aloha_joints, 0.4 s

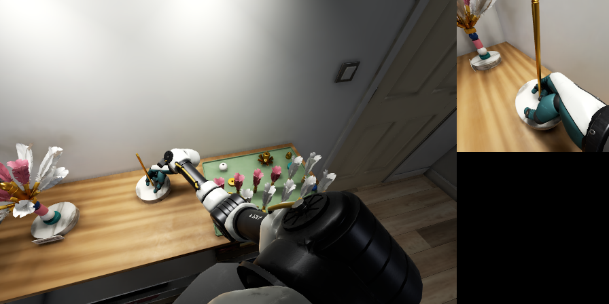R joints 29 9 63 50 -59 -5, 597 -161 867, -4 64 -77, 100 6 0, 22, tips 15 24 124, 15 79 126, 7 43 75, -10 40 66, -21 39 60. Torso joints 447. Base. Head -46 46. Camera 51 -61 1551, 48 -50 -72, -72 -70 0
[0.513, 0.150, 1.092, 0.875, -1.036, -0.089, 0.23, 0.015, 0.024, 0.124, 0.015, 0.079, 0.126, 0.007, 0.043, 0.075, -0.010, 0.040, 0.066, -0.021, 0.039, 0.060, 0.447, 0.000, 0.000, 0.000, -0.798, 0.799]

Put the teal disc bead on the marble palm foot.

[0.289, 0.169, 1.412, 0.853, -1.086, 0.020, 0.06, 0.015, 0.024, 0.124, 0.015, 0.063, 0.124, 0.007, 0.043, 0.075, -0.010, 0.040, 0.066, -0.021, 0.039, 0.060, 0.447, 0.000, 0.000, 0.000, -0.796, 0.799]
